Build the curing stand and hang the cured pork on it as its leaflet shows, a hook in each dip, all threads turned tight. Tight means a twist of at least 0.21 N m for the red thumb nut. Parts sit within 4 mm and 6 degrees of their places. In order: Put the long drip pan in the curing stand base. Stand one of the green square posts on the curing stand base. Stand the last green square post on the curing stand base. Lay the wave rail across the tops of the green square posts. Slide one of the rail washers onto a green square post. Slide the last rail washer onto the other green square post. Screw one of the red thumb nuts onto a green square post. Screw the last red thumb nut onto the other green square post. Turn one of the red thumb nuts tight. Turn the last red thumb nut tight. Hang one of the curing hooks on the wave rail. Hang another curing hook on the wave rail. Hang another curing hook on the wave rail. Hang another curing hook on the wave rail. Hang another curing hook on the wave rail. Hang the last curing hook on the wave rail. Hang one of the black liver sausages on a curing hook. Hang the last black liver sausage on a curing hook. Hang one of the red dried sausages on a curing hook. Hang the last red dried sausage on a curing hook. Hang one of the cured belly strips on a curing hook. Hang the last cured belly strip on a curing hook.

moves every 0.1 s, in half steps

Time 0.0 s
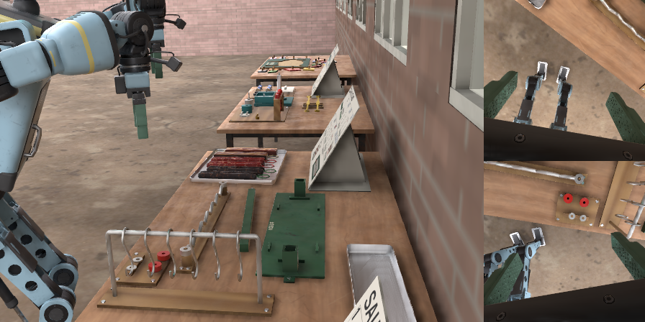C517 R442566530501600500524500403110e384527482 L435548639500600500524500403110e403509708

hold
hold
L498500498498498500500
L495500495494496503500
L492502489489494506500e497500509
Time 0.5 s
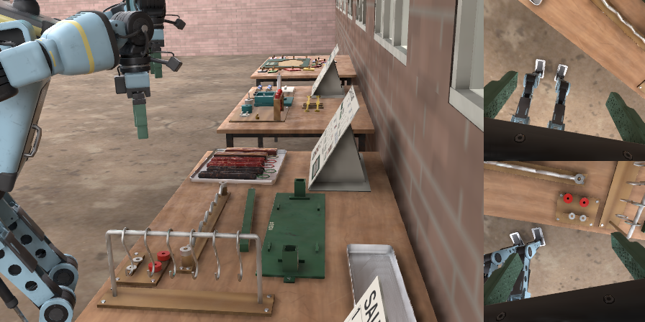C517 R442566530501600500524499403110e384527482 L434548639498600497525498403110e403509708

L490502485485492508500e496498511
L485500484483488509500e494500515
L483498480480484511500e495504517
L480498477474482514500e494510523
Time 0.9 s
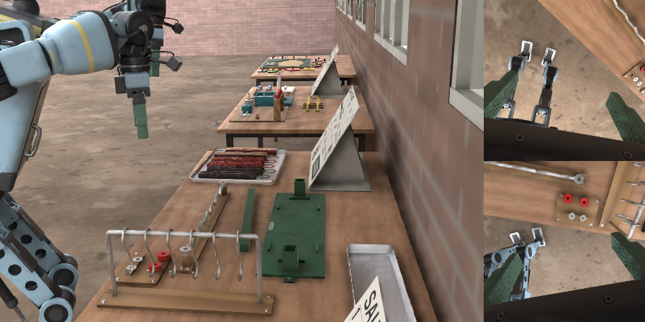C517 R442566530501600500524499403110e384527482 L431548635492598483536487407110e402509711

L478494473471478519500e492508526
L475486470469474521500e490504526
L474480466466472526500e488506528
L476472465464468528500e487512532
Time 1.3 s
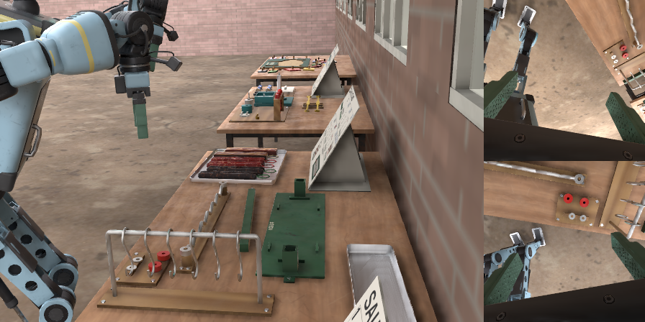C517 R442566530501600500524499403110e384527482 L425545628481589457556474421110e400510717

L479466467461464535500e485512535
L481456469460460539500e482514539
L487444472458456543500e480512540
L494436475457454549500e478512540
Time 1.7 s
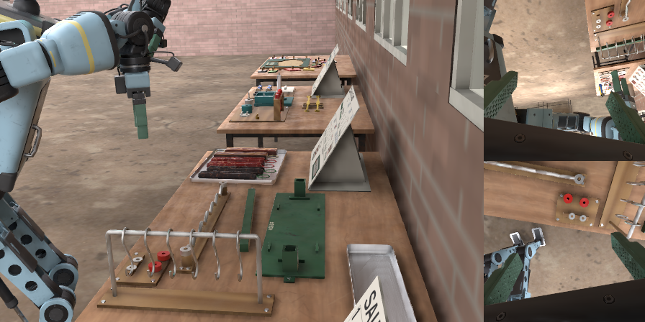C517 R442566530501600500524500403110e384527482 L422535621476565428584477451110e397513725

L505430481456452556500e476512540
L517422489455450560500e474514541
L529422504455450564500e472516541
L541422516454448570500e470516541
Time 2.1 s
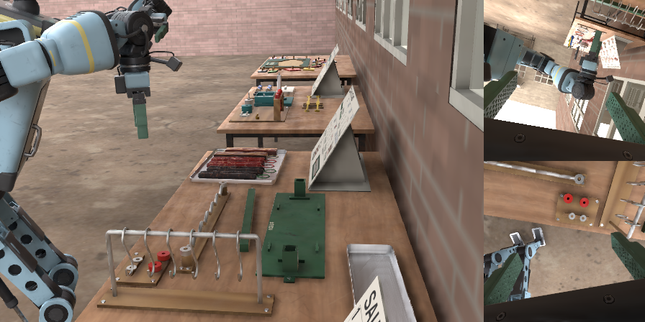C517 R442566530501600500524500403110e384527482 L426518620487528405599511489110e391515734

L555426530453446574500e464514544
L568436544452446579500e464518542
L576444561452446580500e462516540
L585464576453446584500e460518541
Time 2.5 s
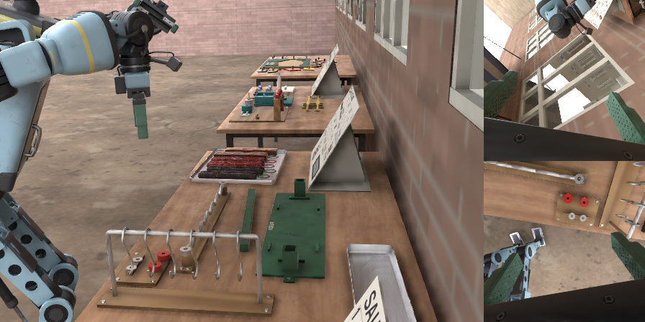C517 R442566530501600500524500403110e384527482 L441505631521495402573567512110e384518743

L587480590451446585500e458516539
L585500604449446585500
L581520615448446583500
L570540621450446581500
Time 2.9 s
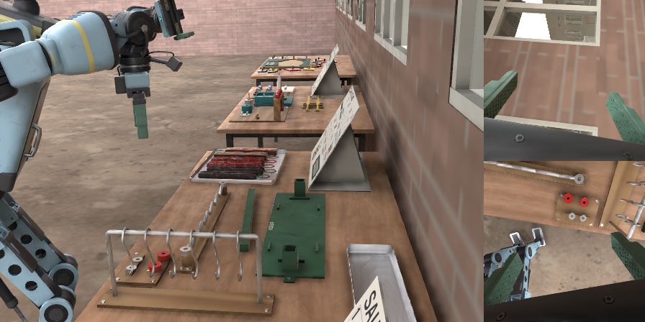C517 R442566530501600500524500403110e384527482 L459506653563489423514599498110e375522751

L556556627452446580500
L541572629452446579500
L522584626453446574500
L503594623455446572500
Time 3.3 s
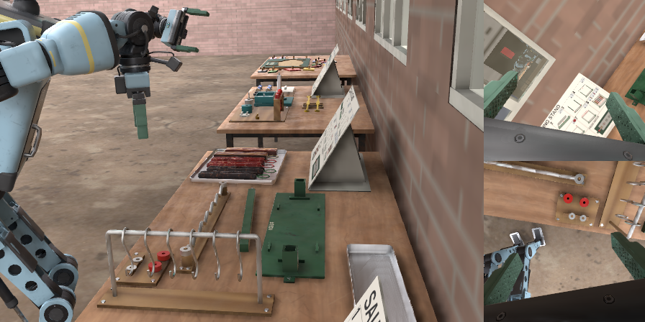C517 R442566530501600500524500403110e384527482 L467522681588513454466584459110e364524757

L486598618458444569500
L467602609462446567500
L451602601464448564500
L435600591468448564500
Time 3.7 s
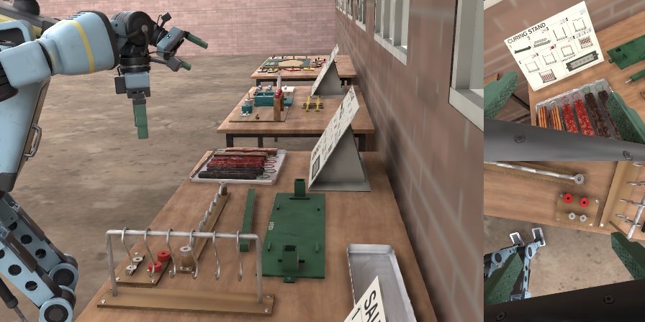C517 R442566530501600500524500403110e384527482 L459544704585548480456546423110e354526762

L421594579471448561500
L414586568475450557500
L408576559478454554500
L403568550482456551500
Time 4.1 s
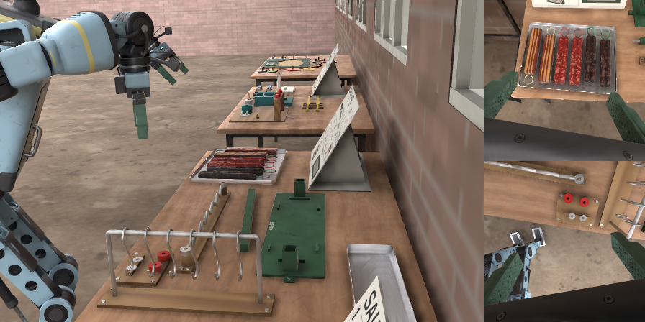C517 R442566530501600500524500403110e384527482 L443561717566575494472517405110e345527764

L401558540483460549500
L402548534487462547500
L405538527490466542500
L410532520492470538500
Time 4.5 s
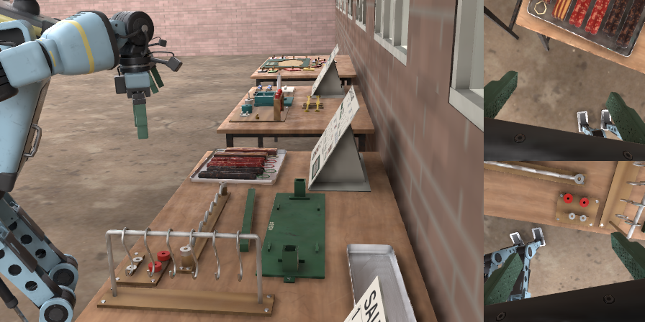C517 R442566530501600500524500403110e384527482 L419573725534594501501501400110e337528766

L418524517493474535500
L427516514495478531500
L435512510496482527500
L444508507498484525500
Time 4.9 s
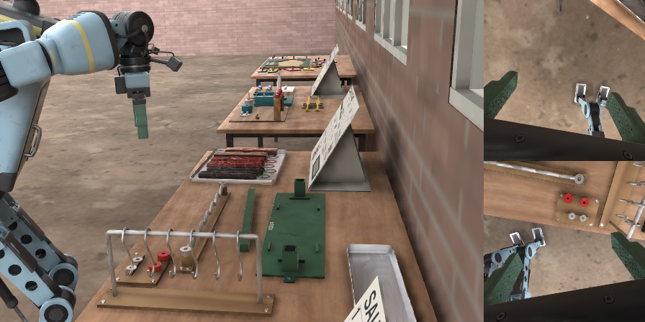C517 R442566530501600500524500403110e384527482 L403576728512599501517499401110e331528766

L454506505499486520500
L464504504501490516500
L472502504500494512500
L482500503499496506500
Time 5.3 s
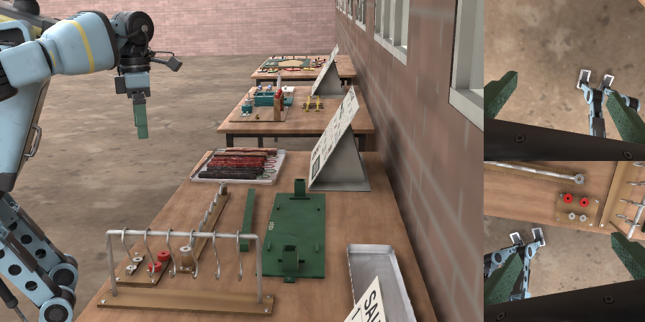C517 R442566530501600500524500403110e384527482 L396577729501600501524501403110e329529766

hold
L500500500500500502500
hold
hold
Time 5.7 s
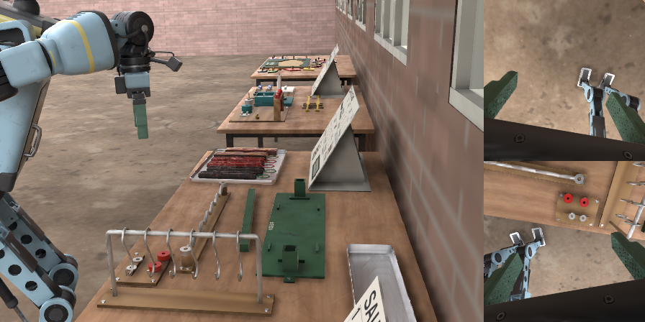C517 R442566530501600500524499403110e384527482 L396577729500600501524501403110e329529766

hold
hold
R502502498500502500500
R506504497500506500500
R509506494502510500500
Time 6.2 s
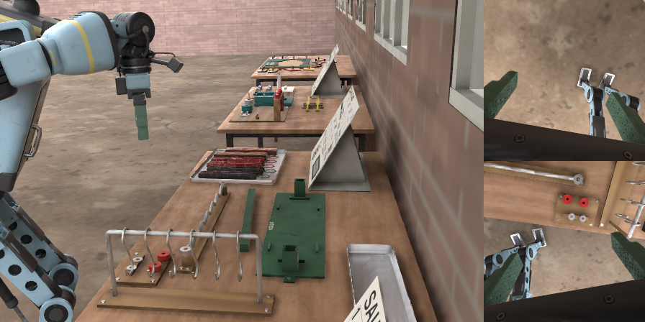C517 R443566530501600500521499402110e384527482 L396577729500600501524501403110e329529766

R511508492502514500500
R515514490504518501500
R518516487502522502500e500510500
R520520487502526502500
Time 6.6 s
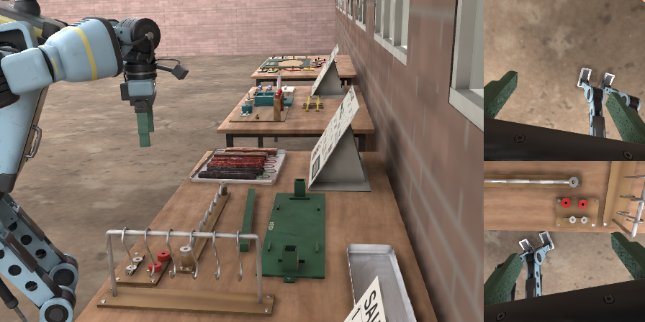C517 R446570527500600502506502400110e385530482 L396577729500600501524501403110e329529766

R524520484502530502500
R525522482502532502500
R527530481502534502500
R529532481502536502500
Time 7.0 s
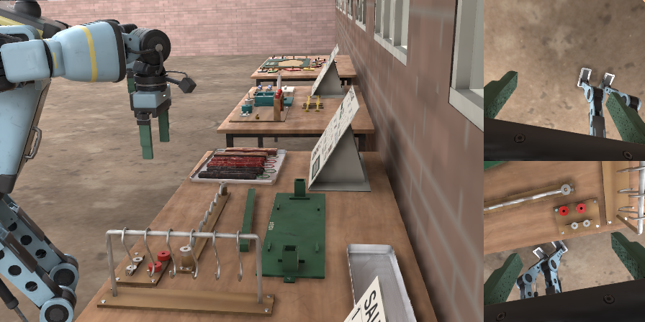C517 R452575523499600504482504402110e385523482 L396577729500600501524501403110e329530766

R531534481500538502500
R533536481500538502500
R533536481499540504500
R535538478496540503500
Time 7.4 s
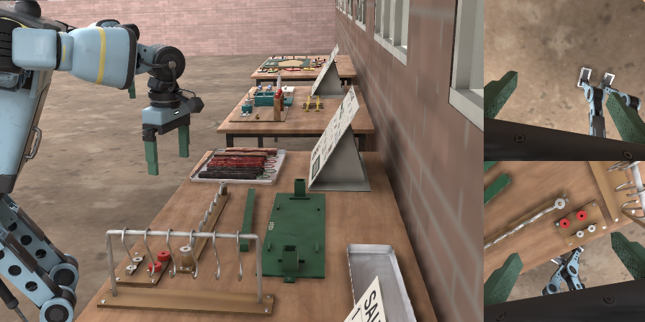C517 R459583518497600504454502411110e390515485 L396577729500600501524501403110e329530766

R535538480494540503500
R533538481494540503500
R535536478492540501500
R535534476490540500500
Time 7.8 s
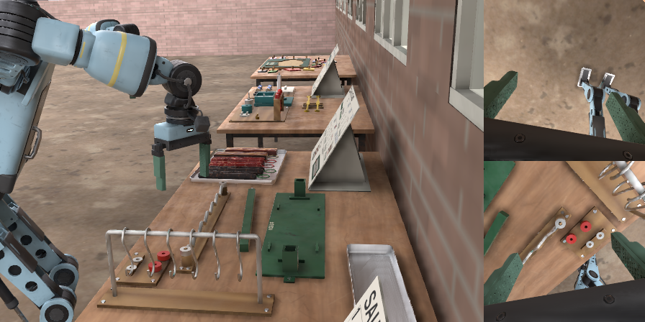C517 R466591514496600499429497429110e398509491 L396577729500600501524501403110e329530766

R534530474488540500500
R534526472486538500500e536508521
R534522472486536498500
R533518468483536497500
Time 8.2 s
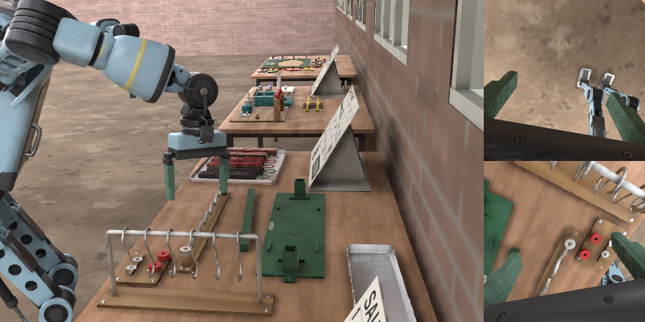C517 R473597508495599490412491453110e407509497 L396577729500600501524501403110e329528766

R531514467481534495500
R531504465481532493500
R529500463483530493500
R528494461482528491500
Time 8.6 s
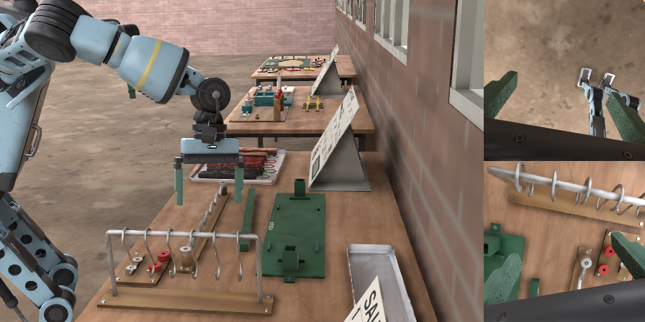C517 R480598500496598478403490476110e413509503 L396577729500600501524501403110e329529766

R526490461482526491500
R524486462482524491500
R520486462482522491500
R517484465485520492500
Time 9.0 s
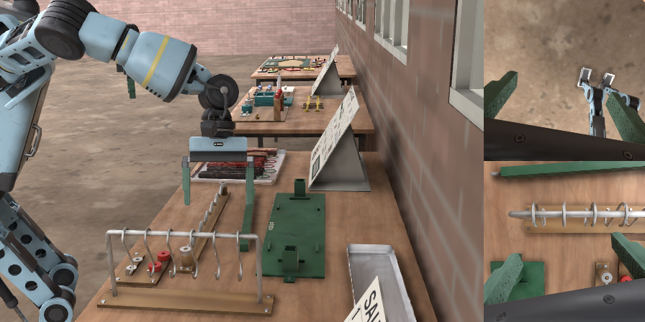C517 R484595492497594466400495495110e417508506 L396577729500600501524501403110e329529766

R515482469487518492500
R514482473489514492500
R511486478491512493500
R507490483493508495500
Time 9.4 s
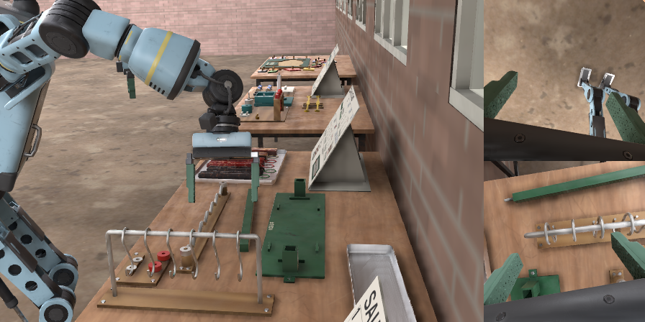C517 R487591486498591460400500506110e418507508 L396577729500600501524501403110e329529766

R504492489493506497500
hold
R502498498
hold
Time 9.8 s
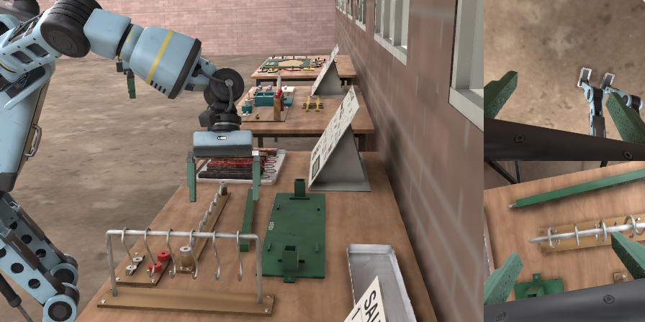C517 R487590485498591458400501508110e419507509 L396577729500600501524501403110e329529766

hold
hold
B502500500
B509499499
L500500500 B521497498
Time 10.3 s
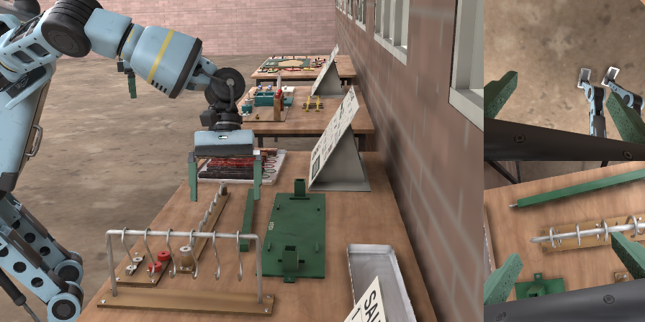C517 R489590485498591458400502508110e420507509 L397577729500600501524501403110e331529767

B534495496
B545494495
R506504501 B553493494
B559493494
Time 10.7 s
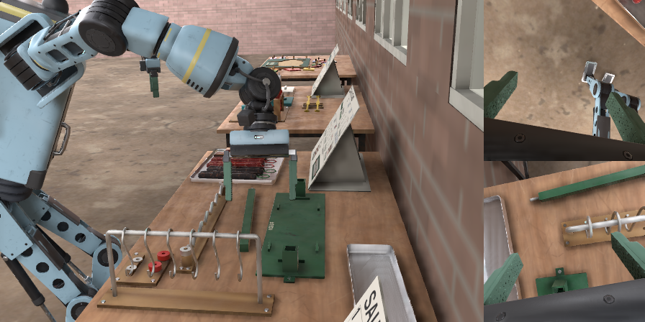C517 R505590485497591458400501509110e437507510 L416577730500600501523501403110e351529768

B563492493
B564492493
B563492493
B559492494
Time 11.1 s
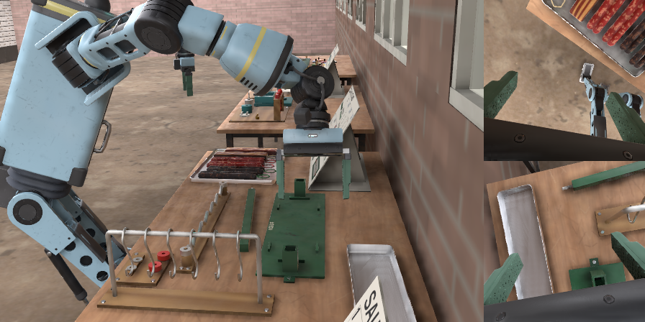C517 R533591484496591458401501511110e462507511 L450577732500600501520501402110e381529771

B552493494
B543494495
B533496496
B522497498
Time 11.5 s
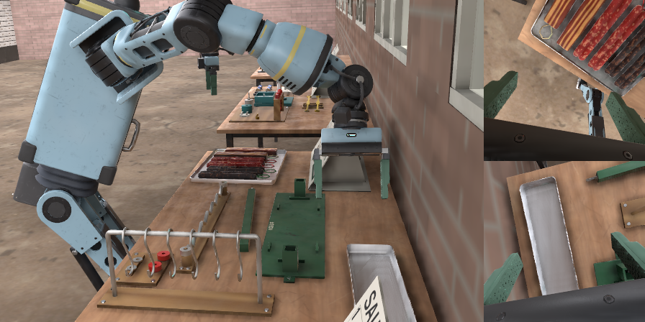C517 R549591484495591458401501513110e480507511 L470577732499600501519501402110e403529773

hold
hold
hold
hold
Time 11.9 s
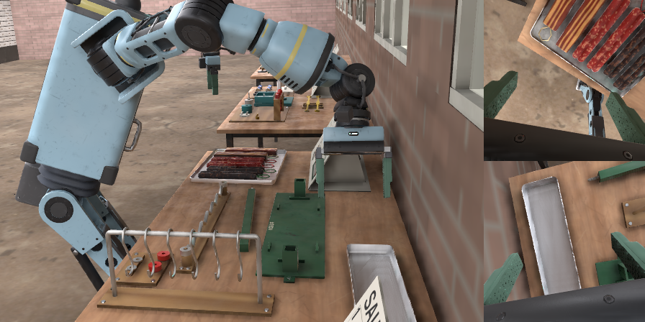C517 R548590483496591458401501513110e482507511 L469577732500600501519501402110e406529773

hold
hold
hold
hold
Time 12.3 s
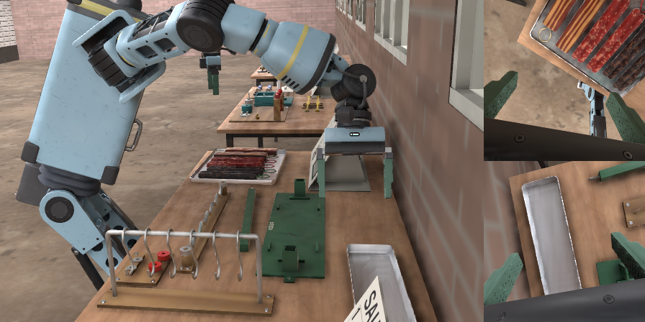C517 R549590483496591458401501513110e482507511 L470577732500600501519501402110e406529773

hold
hold
R502524508500500500460
R501550516500500500460
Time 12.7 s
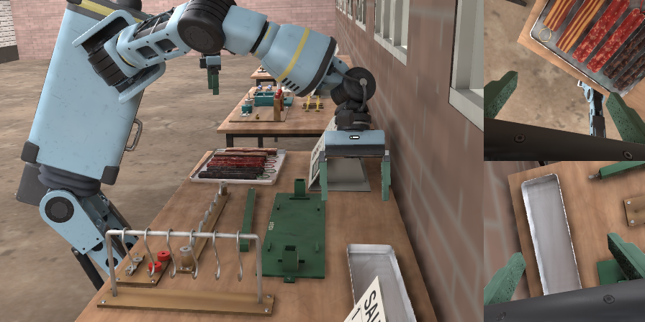C517 R549594485496591458401501513095e483508511 L470577732500600501519501402110e406529773

R503574522500500502460
R505586525500500500460
R503592526500500500460
R503590522500500500465
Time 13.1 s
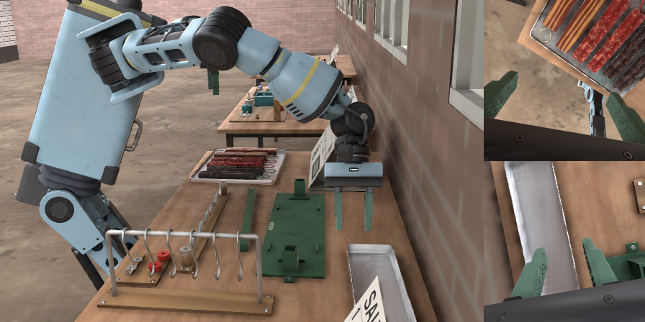C517 R550612490495590458401500513037e489517516 L470577732500600501519501402110e406529773

R500590510
R502584498
R499568488
R499550484
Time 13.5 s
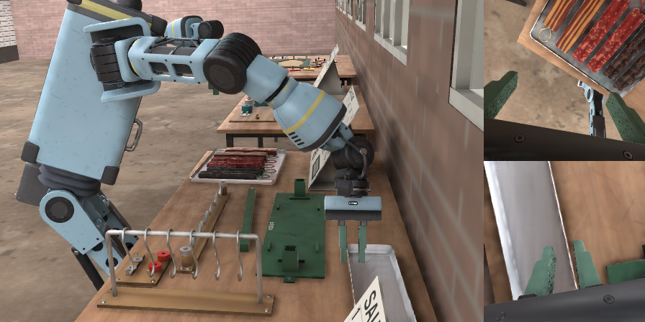C517 R550629489495590458401500513024e493529520 L470577732500600501519501402110e406529773

R500526490
R500508498
hold
hold
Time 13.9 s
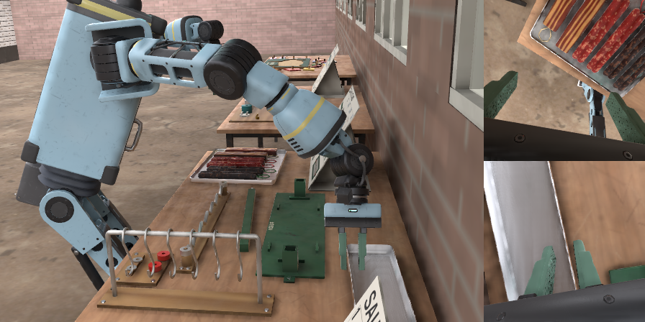C517 R550631488495590458401500513024e493532521 L470577732500600501519501402110e406529773

R491480496
R479458496
R468438494
R460428494
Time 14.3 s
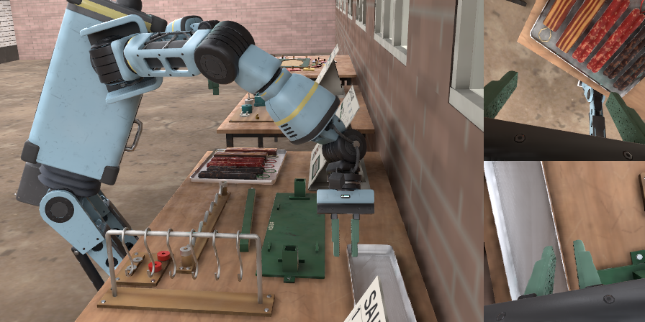C517 R545621487496590458401501512024e490523516 L470577732500600501519501402110e406529773

R456418493
R456416493e447430460
R456416493e443436463
R456414493
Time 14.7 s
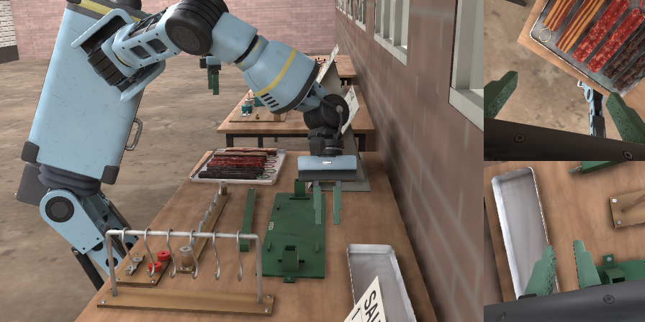C517 R536603486496591458401501512024e478508507 L470577732500600501519501402110e406528773

R452416494
R456412493
R458420493
R462428494
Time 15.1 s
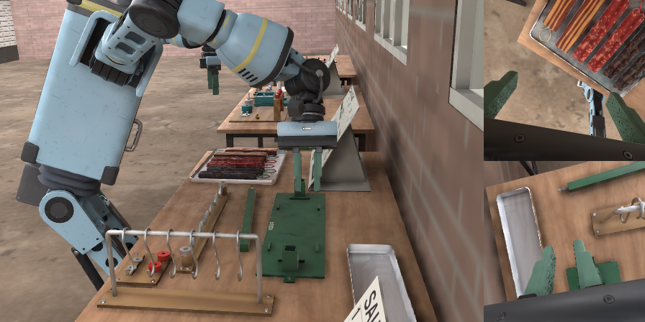C517 R526585485496591458401502512024e463499499 L470577732500600501519501402110e406529773

R470442494
R478458494
R489478496
hold
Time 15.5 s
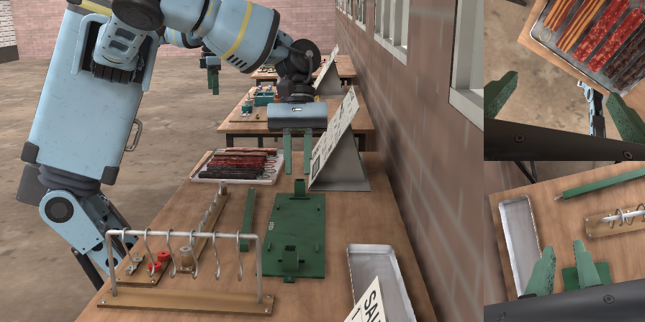C517 R523578485496591458401501513024e456496497 L470577732500600501519501402110e406529773

hold
hold
hold
R498500498
R497498495500502500500
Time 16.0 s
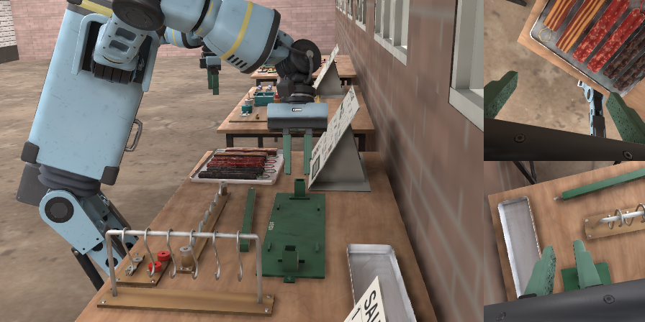C517 R522578484495590458401501513024e456496497 L470577732500600501519501402110e406529773

R496498489
R494496481500504500500
R491496475500506498500e483510487
R488496472500506498500e478516482
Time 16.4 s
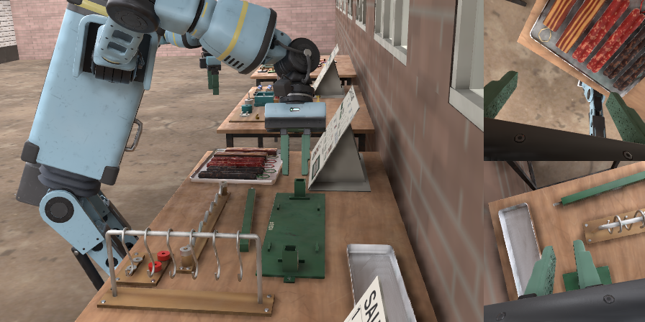C517 R521577480494590458401502516024e454497496 L470577732500600501519501402110e406529773

R483500469502508498500e475518481
R482500465502508498500e474520481
R482504465502508498500e473526479
R481508467500508498500e475532479
